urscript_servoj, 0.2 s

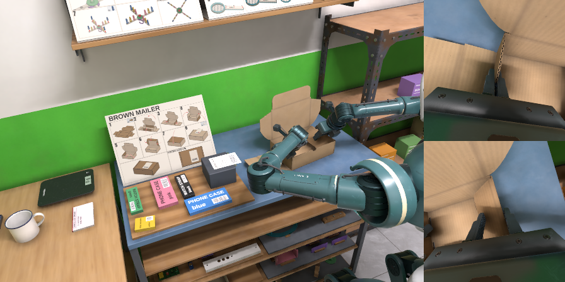R joints 93 8 -97 79 62 -71 71, 589 39 841, 55 6 -83, 12 -99 0, 42. L joints 78 50 -84 103 -130 74 -112, 569 249 799, 55 11 -83, 18 -98 -1, 3. Torso joints 250. Base. Camera -456 748 1630, 82 -17 -54, -25 -96 -8
servoj([1.6292, 0.1326, -1.6905, 1.3819, 1.0897, -1.2462, 1.2431]) # right
rq_move(159) # right
servoj([1.3615, 0.8753, -1.4746, 1.8029, -2.2656, 1.2934, -1.9562]) # left
rq_move(249) # left
set_torso([0.250])
set_base([0.000, 0.000, 0.0000])

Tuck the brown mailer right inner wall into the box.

servoj([1.5875, 0.1131, -1.7090, 1.3438, 1.0767, -1.2223, 1.2254]) # right
rq_move(171) # right
servoj([1.3494, 0.8788, -1.4801, 1.8046, -2.2646, 1.2625, -1.9746]) # left
rq_move(255) # left
set_torso([0.249])
set_base([0.000, 0.000, 0.0003])
